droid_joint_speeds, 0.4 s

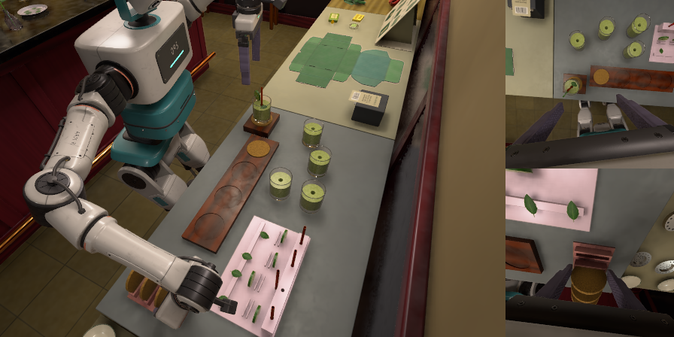R joints 100 74 -119 66 -78 104 2, 305 -578 50, -49 11 -87, -22 -98 0, 84. L joints 123 20 -90 97 122 -97 80, 371 39 299, 0 0 -100, 0 -100 0, 128. Torso joints 323. Camera 563 -727 760, -16 62 -77, 97 22 -3

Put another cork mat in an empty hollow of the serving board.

[0.18, 0.10, 0.09, 0.15, -0.08, 0.18, 0.06, 0.38, 0.00, 0.00, 0.00, 0.00, 0.00, 0.00, 0.00, 0.00, 0.000]
